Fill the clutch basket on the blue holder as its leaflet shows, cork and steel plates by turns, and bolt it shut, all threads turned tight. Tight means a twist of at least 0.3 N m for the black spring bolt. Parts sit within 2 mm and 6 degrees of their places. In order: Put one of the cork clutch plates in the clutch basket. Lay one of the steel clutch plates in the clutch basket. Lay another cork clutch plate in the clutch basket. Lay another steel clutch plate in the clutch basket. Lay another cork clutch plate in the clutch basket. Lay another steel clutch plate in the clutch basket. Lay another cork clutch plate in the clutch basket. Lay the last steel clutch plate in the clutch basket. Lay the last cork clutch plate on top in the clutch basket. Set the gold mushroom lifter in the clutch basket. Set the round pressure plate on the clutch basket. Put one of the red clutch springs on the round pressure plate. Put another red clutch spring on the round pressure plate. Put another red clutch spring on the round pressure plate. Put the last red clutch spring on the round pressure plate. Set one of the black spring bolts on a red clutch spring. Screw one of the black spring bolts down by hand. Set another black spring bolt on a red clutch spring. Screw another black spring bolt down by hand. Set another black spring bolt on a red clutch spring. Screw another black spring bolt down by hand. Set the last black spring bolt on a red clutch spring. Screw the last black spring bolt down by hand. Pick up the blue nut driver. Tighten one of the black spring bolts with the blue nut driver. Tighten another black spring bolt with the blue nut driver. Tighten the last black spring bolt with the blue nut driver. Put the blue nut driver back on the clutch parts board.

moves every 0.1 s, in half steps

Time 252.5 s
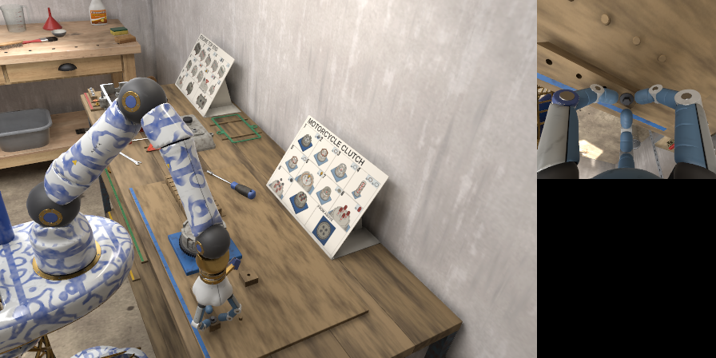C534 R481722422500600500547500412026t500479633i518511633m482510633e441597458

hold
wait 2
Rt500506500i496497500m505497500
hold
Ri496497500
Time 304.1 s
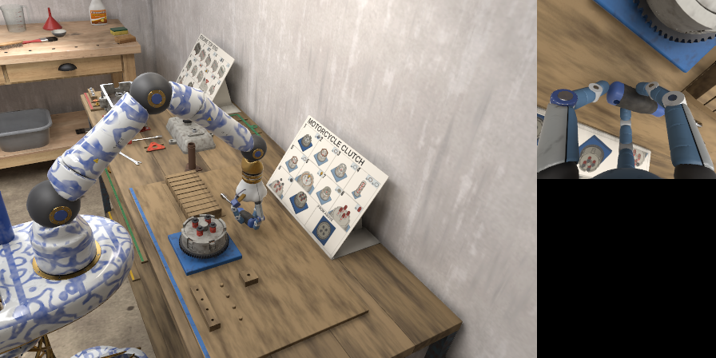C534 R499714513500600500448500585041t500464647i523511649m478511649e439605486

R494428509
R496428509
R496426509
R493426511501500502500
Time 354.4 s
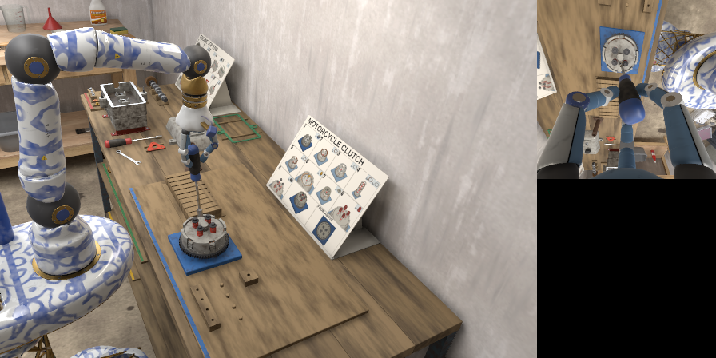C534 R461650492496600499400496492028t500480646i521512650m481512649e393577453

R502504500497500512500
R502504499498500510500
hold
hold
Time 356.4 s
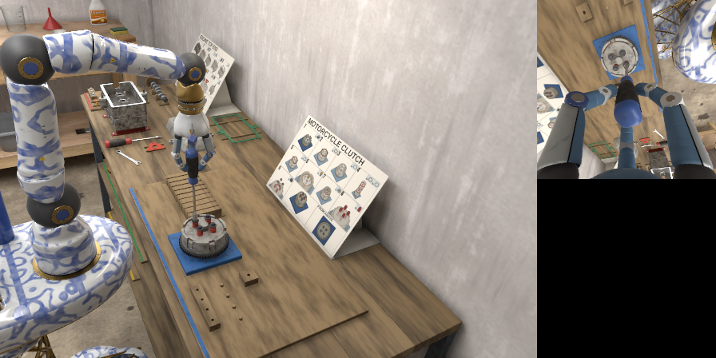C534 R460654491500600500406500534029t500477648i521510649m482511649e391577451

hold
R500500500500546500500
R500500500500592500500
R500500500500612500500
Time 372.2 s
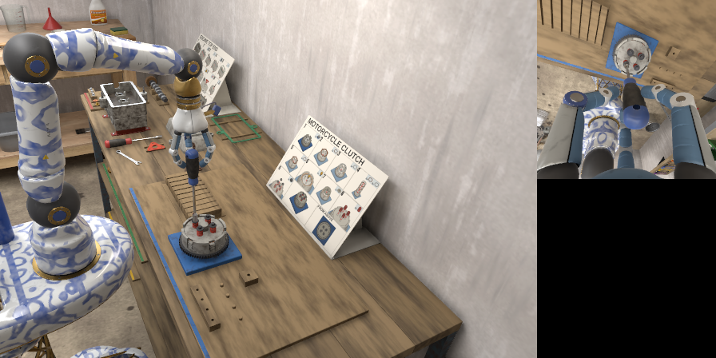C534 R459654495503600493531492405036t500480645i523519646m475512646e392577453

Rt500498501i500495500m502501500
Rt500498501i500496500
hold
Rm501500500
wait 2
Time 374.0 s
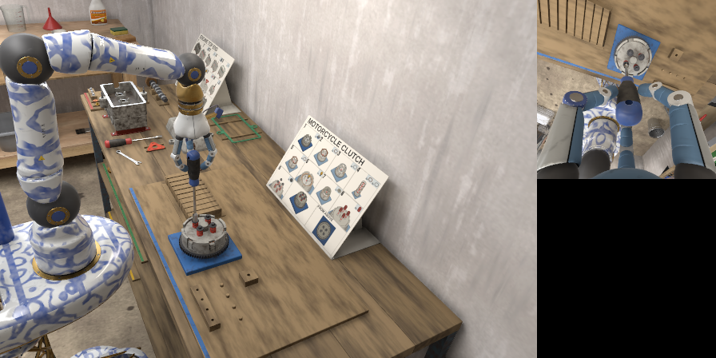C534 R460654491500600500531500405035t500478646i524514646m477513646e390577451

Rt500501501i496498501m504498501
hold
Ri496498501m504498501
Rt500501500i496497501m505497501
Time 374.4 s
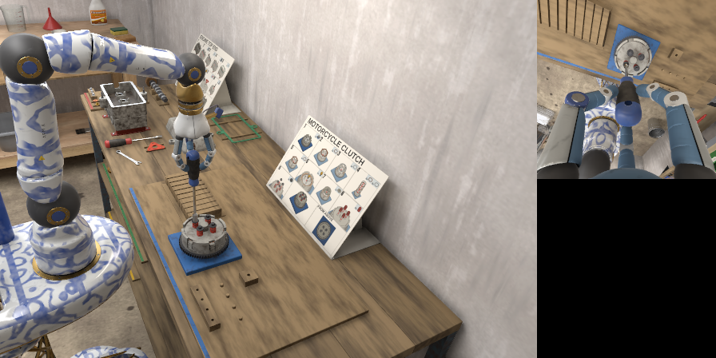C534 R460654491500600500531500405030t500478647i521512648m480512648e390577451

hold
Rt500502499i496497501
Rt500503498i495497500m506497499
Rt500505497i494497499
Rt500506497
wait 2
R498494500
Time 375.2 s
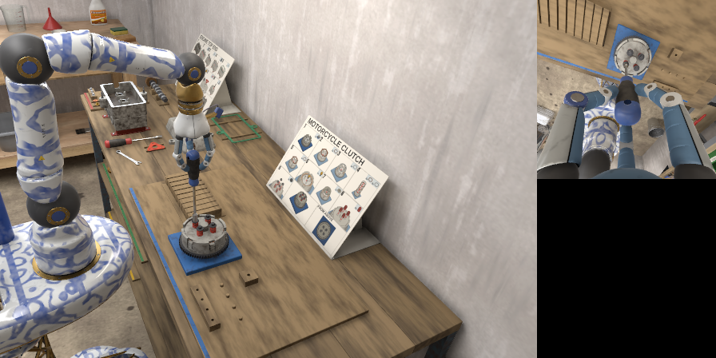C534 R460654491500600500531500405028t500478646i520511650m481510649e390577451

R498486500
R500478500
R502474500500494500500
R501480502500464502500
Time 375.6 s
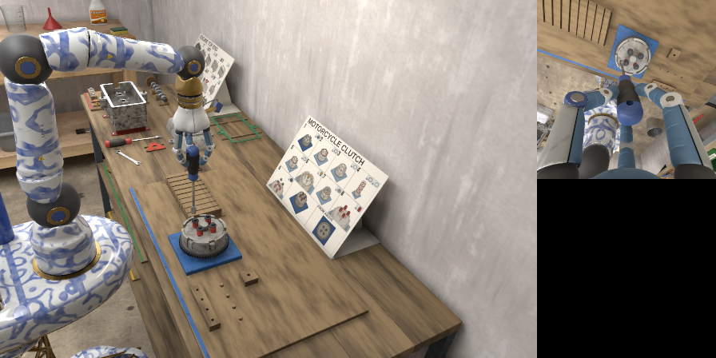C534 R460650491500600500533500406028t500479646i520511650m481511649e390577451

R503492503500428500500
R505500503498410500500
R506500501498406500500
R506500501500406500500
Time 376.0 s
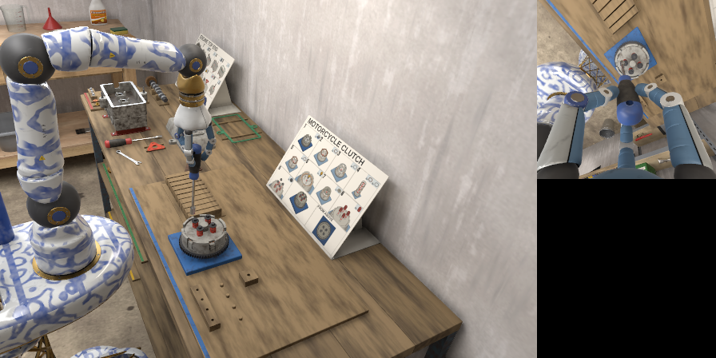C534 R461649492500600500585500447028t500479646i520511650m481511650e391577452

R506500501500406500500
R505498503500404500500
R507498504498404500500
R508500502498406500500
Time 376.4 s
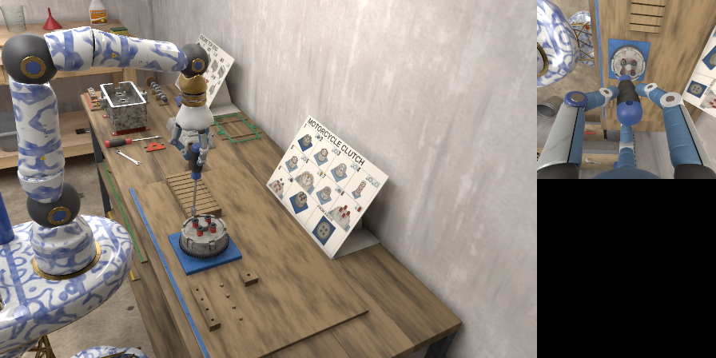C534 R463649493501600500599499514028t500479646i520511650m481511650e392577452

R506500501500406500500
R506500501500404500500
R507500504500404500500
R507500504498406501500
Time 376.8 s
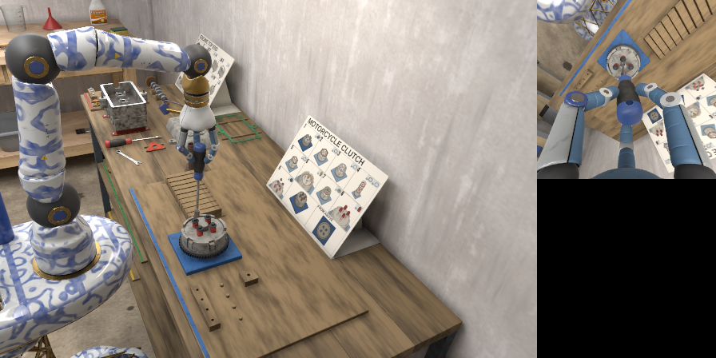C534 R464649493500600501567499574028t500479646i520511650m481511650e393577453

R507500504498406501500
R507500504500404500500
R507500504500404500500
R508500502498406500500
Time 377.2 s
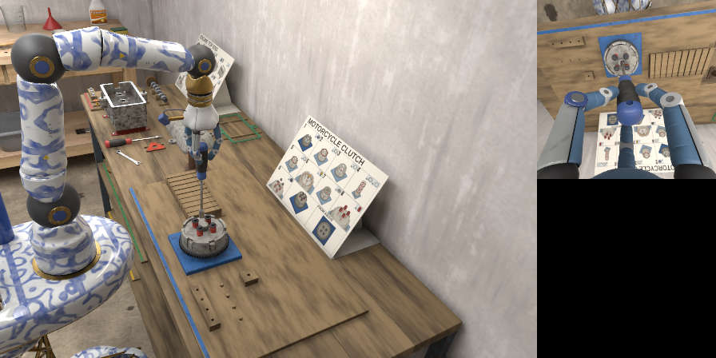C534 R466650494499600501504499600028t500479646i520511650m481511650e395577454

R507500504498406500500
R507498504500404500500
R507498504500404500500
R505500503500406500500
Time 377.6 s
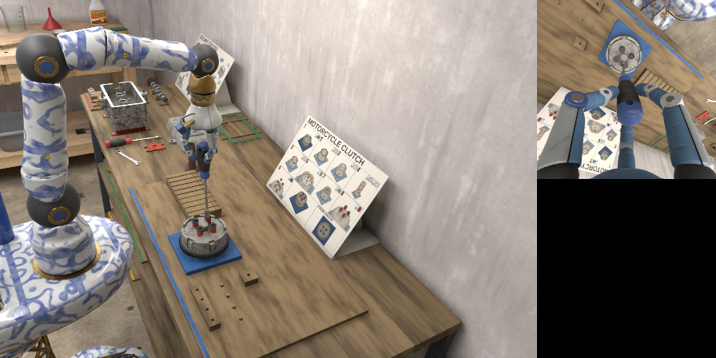C534 R467650495499600500439499580028t500479646i520511650m481511650e396578455

R505500505498406500500
R505500505498404500500
R507500504500406500500
R507500504500410500500
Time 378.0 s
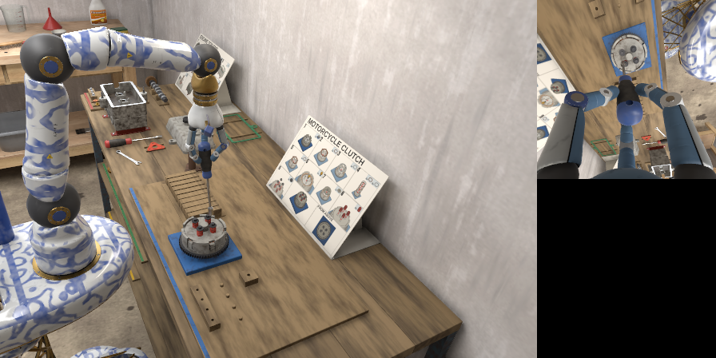C534 R468650496499600500403499523028t500479646i520511650m481511650e398578456

R505498503500420500500
R501498502500450500500
R500500500500480500500
R500500500
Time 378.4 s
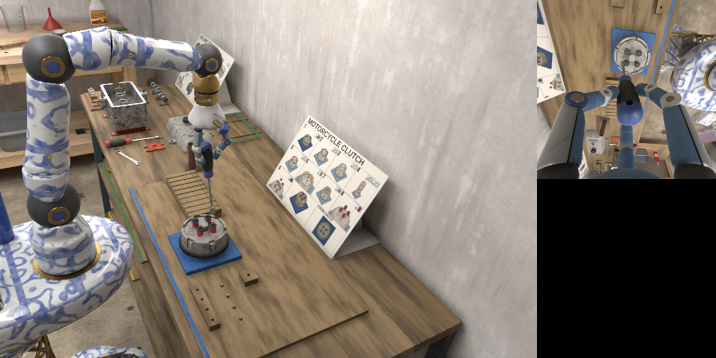C534 R469650496499600500400499492028t500479646i520511650m481511650e399578457

hold
hold
R502500499499502506500
R504502499499500512500
R506504500501500513500
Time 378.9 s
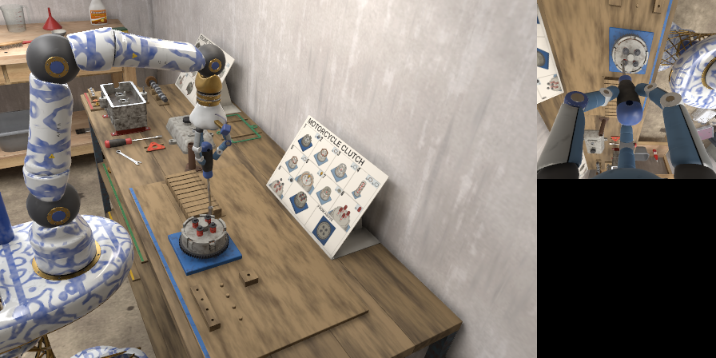C534 R469650496495600499400495493028t500479646i520511650m481511650e401578458

R504504499501500513500
hold
hold
hold
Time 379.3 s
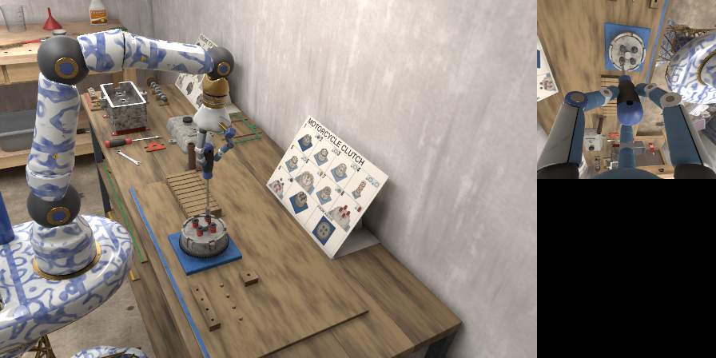C534 R470651496489599500401489493028t500479646i520511650m481511650e404579459

hold
R500506500
R500512500498500500500
R500516500
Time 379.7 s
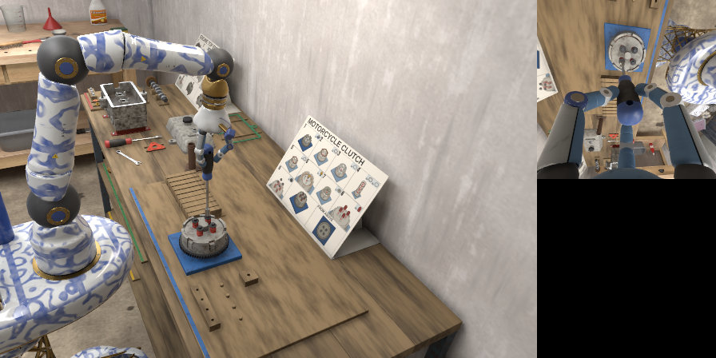C534 R470652496490599499401490493028t500480646i520511650m481511649e404579460

R500514500
R498512500501500494500
R496510499501500488500t500498502
R494508500502500486500t500497503
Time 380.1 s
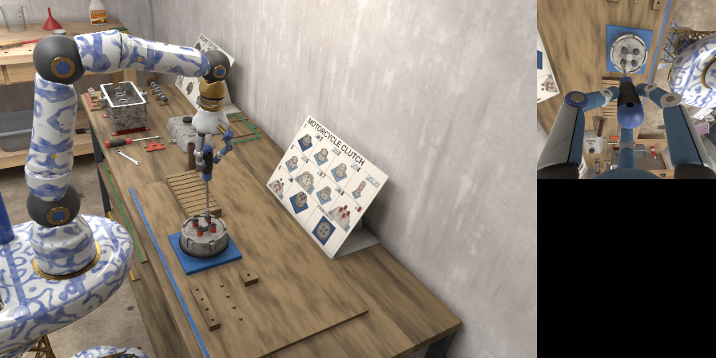C534 R469653496494600500400494493028t500480645i520511650m481511649e402579458

R494508500501508488500t500498503
R498506500500546492500t500500502
R498504500501580496500t500503501i494499499m506499499
R500504500500564500500t500505499i494500499
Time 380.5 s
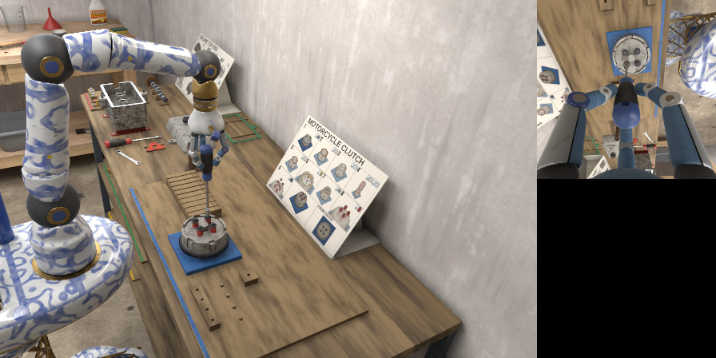C534 R468653496500600500402500522029t500477649i520509649m481510649e398578456

R502504500500528500500
hold
hold
R500504500500546500500
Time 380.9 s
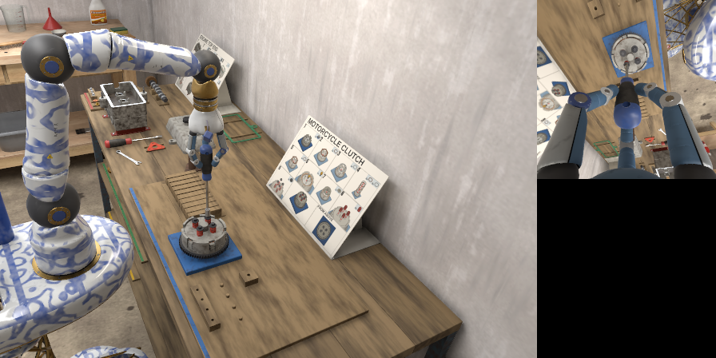C534 R469653496500600500406500534028t500478649i521510650m482511649e398578456

R500504500500592500500
R500504500500614500500
R502504500500616500500
R502504500502616500500
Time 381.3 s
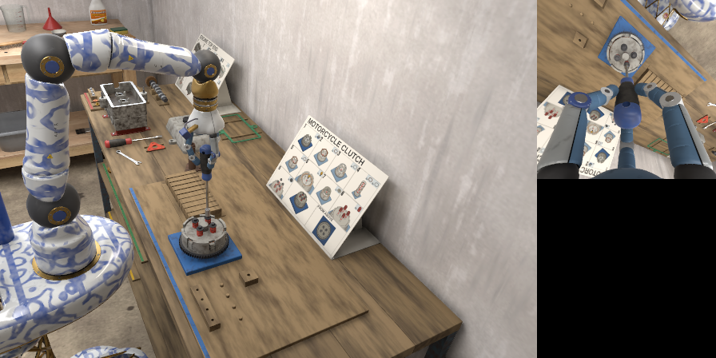C534 R469653496500600500452500588028t500478649i521510650m482511649e398578457

R500504500502616499500
R500504500500616498500
R500504500500616500500
R502504500500618500500
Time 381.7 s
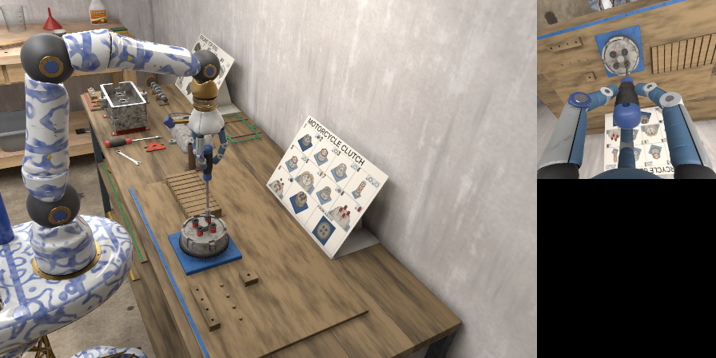C534 R468653496500600500533500594028t500478649i521510650m482511650e398578457

R500504500502618500500
R500504500502616500500
R500504498500616500500
R502504500500616500500
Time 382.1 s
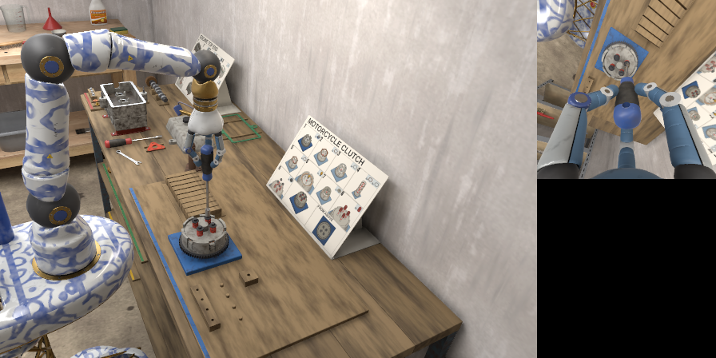C534 R469653496500600500592500538028t500478649i521510650m482511650e398578457

R500504500502616500500
R500504500502616500500
R500504500500616500500
R500504500500616500500
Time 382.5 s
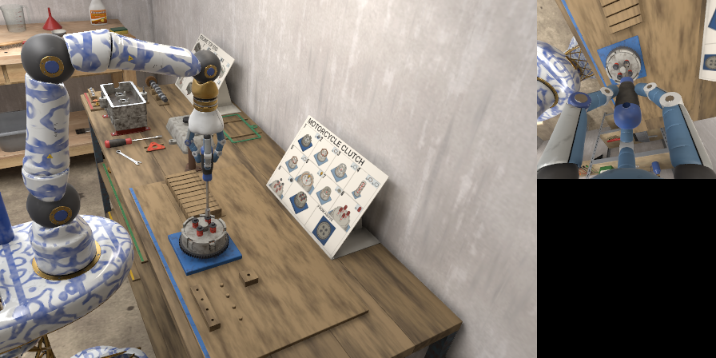C534 R469653496500600500594500467028t500478649i521510650m482511650e398578457

R500504500500616500500
R500504500502616499500
R502504500502616499500
R500504500502616500500
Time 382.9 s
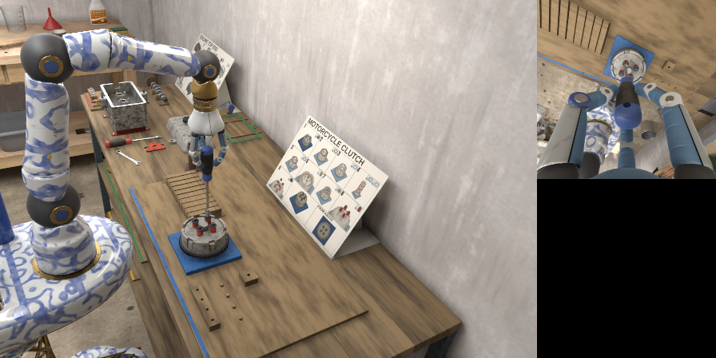C534 R469653496500600500529500404028t500479649i521510650m482511650e398578457

R500504500500616500500
R500504502500616500500
R500504502502610500500
R502504500502570500500
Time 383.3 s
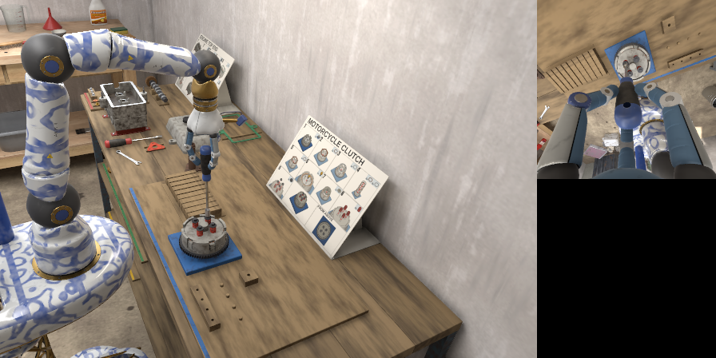C534 R468654496500600500450500413028t500479649i521510650m482512650e398578457

R502504500500528500500
hold
hold
R500496500
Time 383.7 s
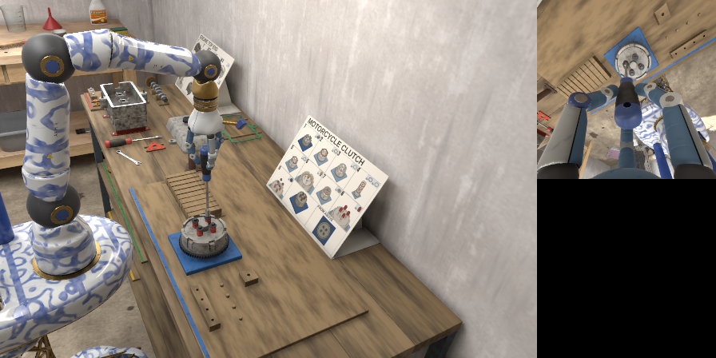C534 R469654496500600500440500420028t500479649i520511650m482511650e398578457

R500488500
R500480500
R500478500500494500500
R502484500498466500500
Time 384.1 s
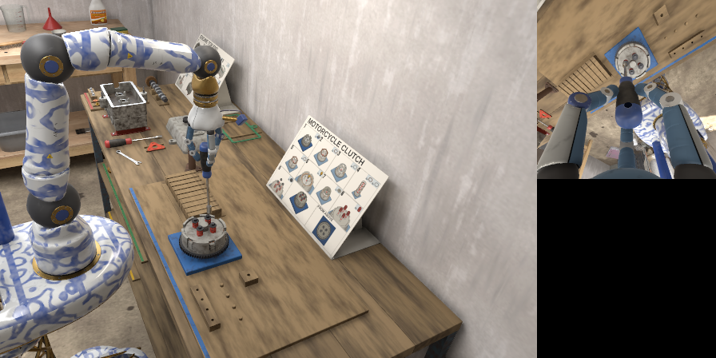C534 R469650496500600500441500419029t500479649i521511650m481512650e398578457

R504494501496434499500
R503498503494418499500
R501500502494414499500
R501500502494414499500
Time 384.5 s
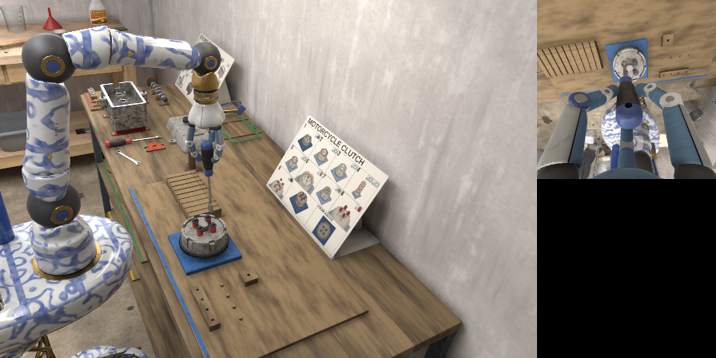C534 R469650496502600497491497400029t500479649i520511650m481512650e398578457

R500500502494414500500
R499498504494412500500
R499498504494412499500
R497498503496414499500
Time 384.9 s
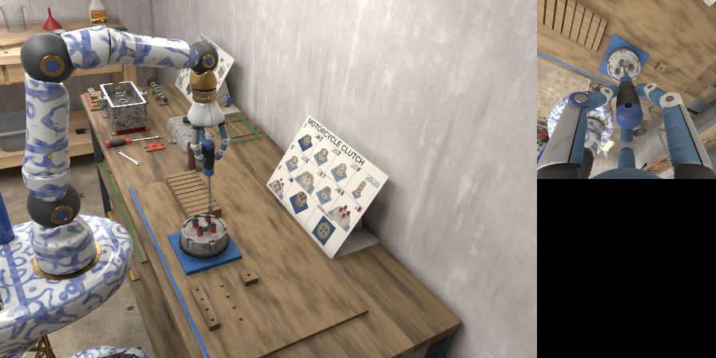C534 R469649497505600495552493415029t500479649i521511650m481512650e397578457

R498500501496414499500
R498500500496412499500
R497500497498412500500
R497498495498414500500
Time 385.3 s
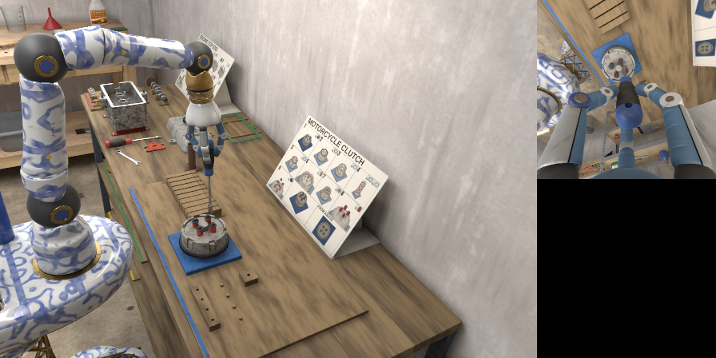C534 R469650497508600498592491463029t500479649i521511650m481512650e395577455

R498498493498414500500
R500500494500412502500
R500500494500412502500
R501500494500414500500
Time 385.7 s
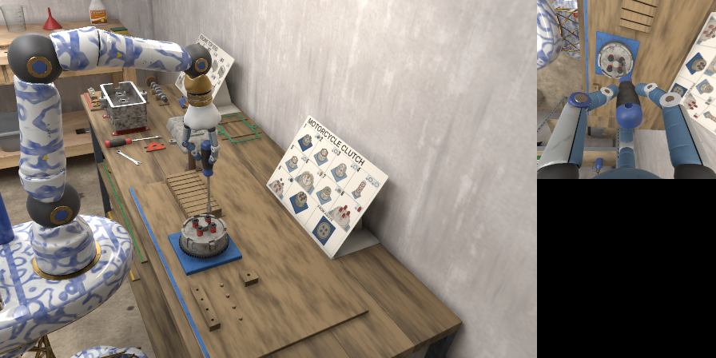C534 R469650496508600503596492525029t500479649i521511650m481512650e393577453

R499498496500414500500
R499498496498418500500
R501500496498426500500
R500500498500454502500
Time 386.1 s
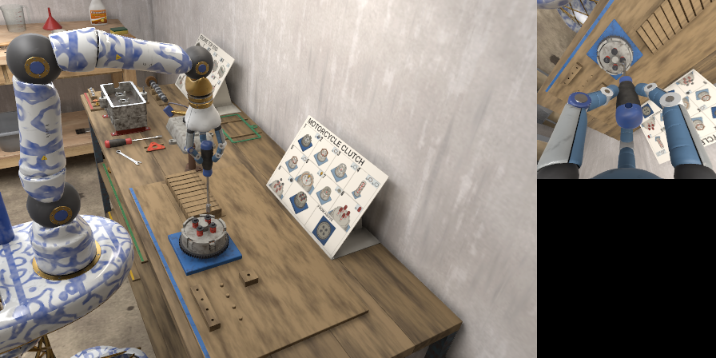C534 R468650495506600507566491575029t500479649i521511650m481512650e393577453

hold
R500498500500498500500
hold
R500502500
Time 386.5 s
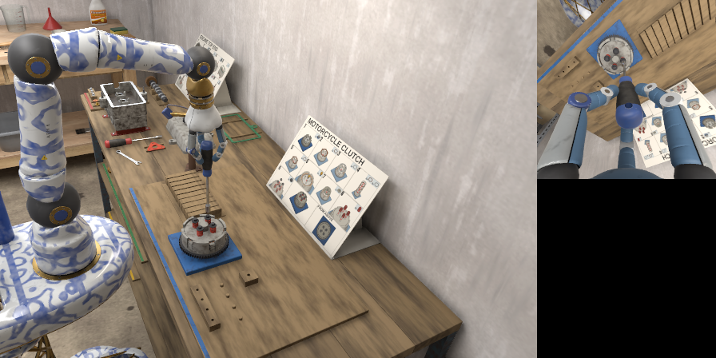C534 R468650495504600507560491579029t500479649i520511650m481512650e394577453

R498510500500500498500
R497518497
R497520497500500498500
R500516500498500500500
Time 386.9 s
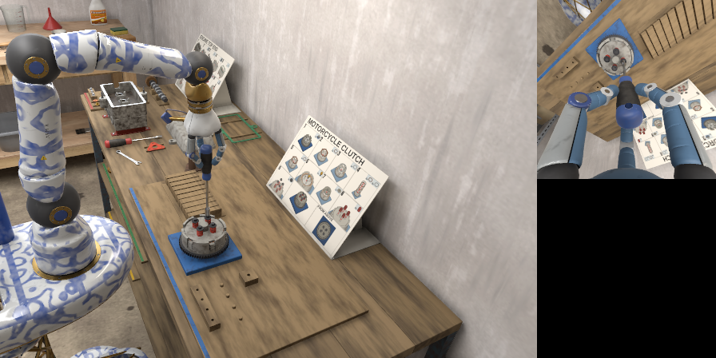C534 R468653495506600508560490579029t500479649i520511650m481512650e393577453

R501508502495500503500
R503504505492500506500
R504506507490500508500
R504504507490508508500
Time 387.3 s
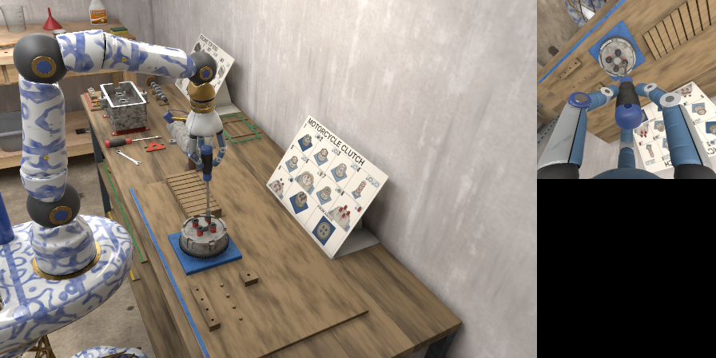C534 R468653495502600503560496580028t500479648i520511650m481511650e396578455

R501504502495546505500
R500504500498588501500
R500504500500610500500
R502502500502616500500
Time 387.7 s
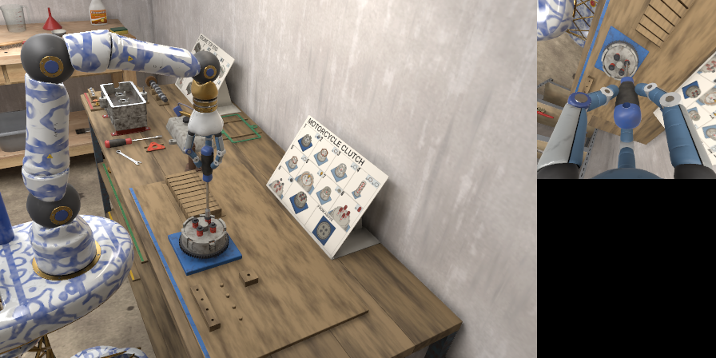C534 R469654496501600500592500539028t500479649i521511650m481512650e398578457

R500500500502616500500
R498500500502608500500
R500500500500568500500
R500500498500526500500
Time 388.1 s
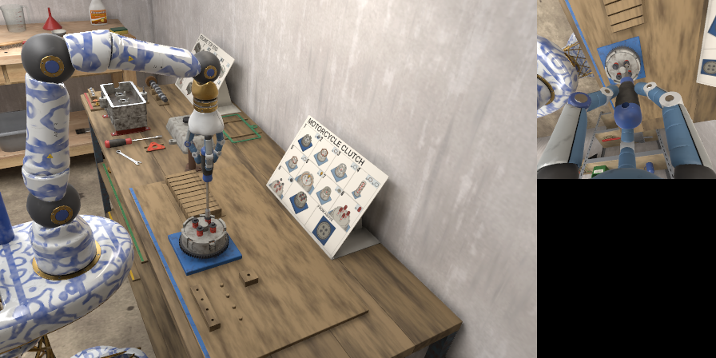C534 R469654496500600500595500469028t500479649i521509650m482513650e398578457

hold
R500500500
Rt500493499i502506499m494499499
Rt500495498i501508499m493497499
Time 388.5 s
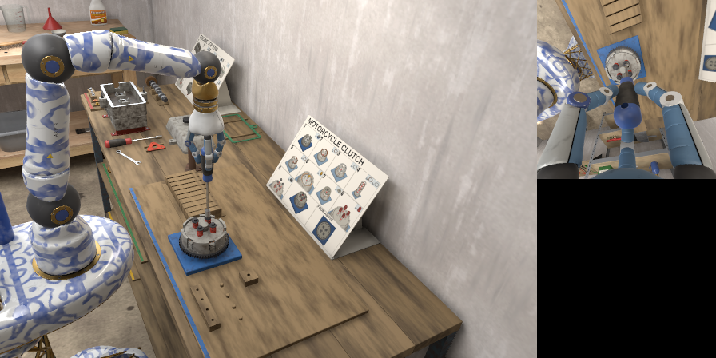C534 R469654496500600500595500468030t500478648i522509650m482513650e398578457

Rt500495498i500509499m492495499
Rt500495499i503505499m494500499
Rt500499500i501499498m499502498
Rt500501500i500496498m503503498
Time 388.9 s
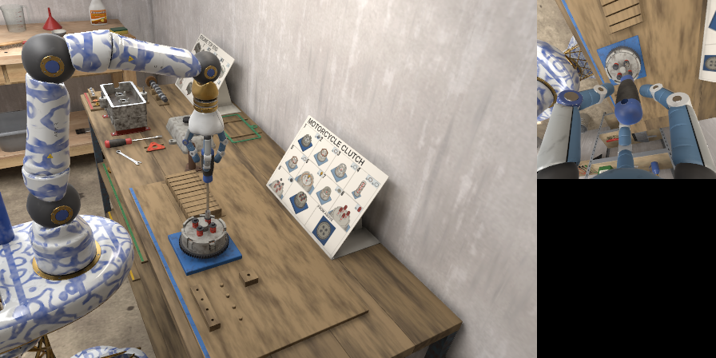C534 R469654496500600500595500468040t500472647i523516648m475511648e398578457

Rt500503500i498495498m504502498
Rt500503500i499497499
Rm502500500
hold
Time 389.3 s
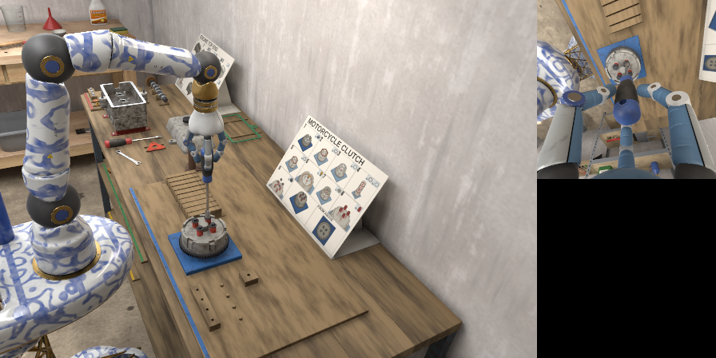C534 R469654496500600500595500468034t500475647i522513646m479513647e398578457

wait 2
Rt500503500i498499500m503498500
Rt500505500i496498500m505497500
Rt500505500
Rt500500499i501500500m505497500
Rt500506498i493495497m507496497
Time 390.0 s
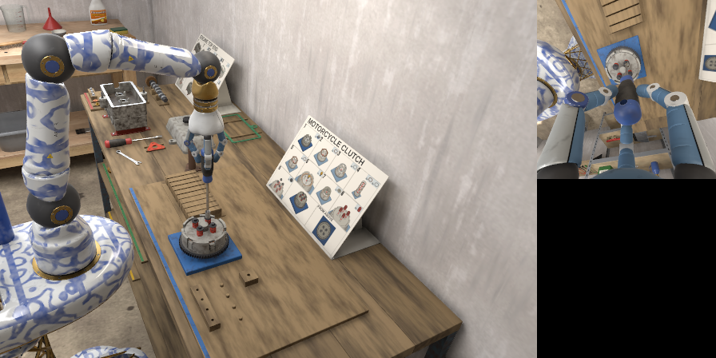C534 R469654496500600500595500468030t500477647i521513647m482511648e398578457

Rt500512495i486491493m514492492
R500500500500506500500i485491493
R500500500500528500500
R500500500500546500500t500511495
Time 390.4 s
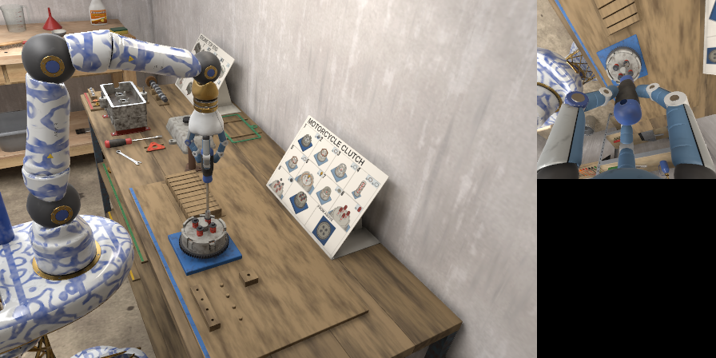C534 R469654496500600500590500456027t500478647i520511646m484511646e398578457

R500500500500536500500t500512495i485491493m512492493
R500498500500516500500t500511495i485493493m510491494
Rt500512495i483492492m512489493
Rt500514494i481491491m514488492
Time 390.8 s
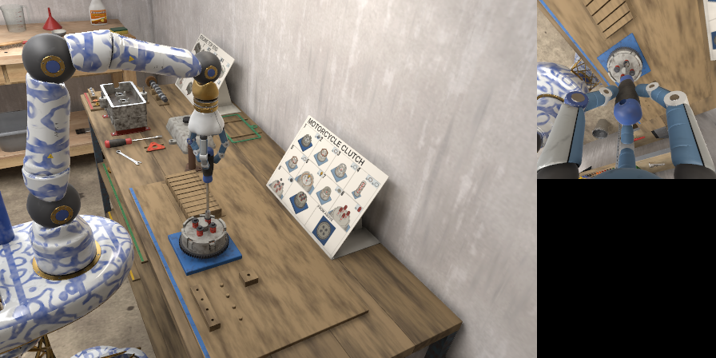C534 R469654496500600500584500445027t500479647i521511646m484511646e398578457

R500500500500502500500t500516493i479491489m515487490
R500500500500518500500
R500498498500532498500
R500498500500524498500
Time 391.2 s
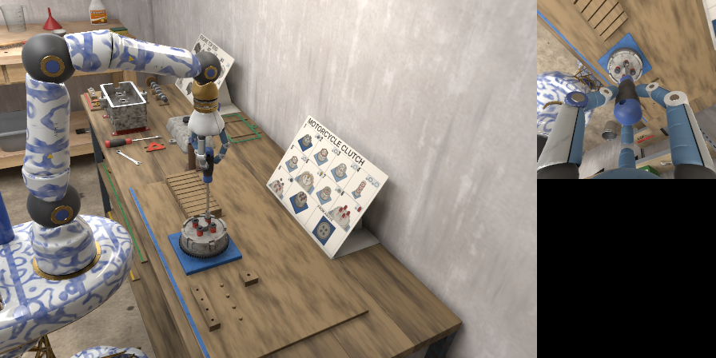C534 R469654496500600500575500434027t500479647i521510646m484511646e398578457

R500498500500510500500
hold
Ri478492490m514485491
R500498500500502500500
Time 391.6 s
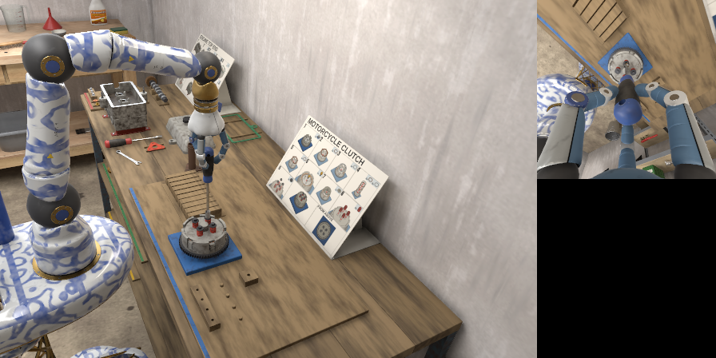C534 R469654496500600500574500433027t500479647i521510646m485512646e398578457

R500498500500516500500
R500498500500528500500
R500498500500522498500t501515493i478494490m513484490
R500498500500510498500
